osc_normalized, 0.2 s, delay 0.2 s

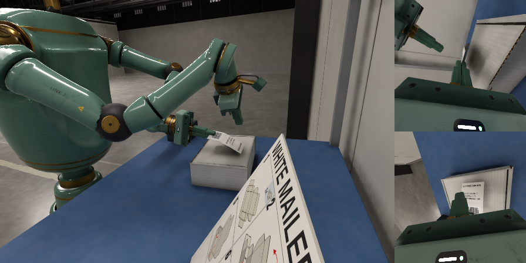R 618 -47 183, 23 44 -87, -15 -87 -48, 0. L 533 -22 130, 96 -20 -18, -18 4 -98, 0. Base. Camera 588 -699 377, -14 93 -33, 99 12 -6

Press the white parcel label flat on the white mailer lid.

[-0.015, 0.002, -0.103, 0.000, 0.000, 0.000, 1.00, -0.016, 0.024, 0.003, 0.000, 0.001, 0.014, 1.00, 0.000, 0.000, 0.000]
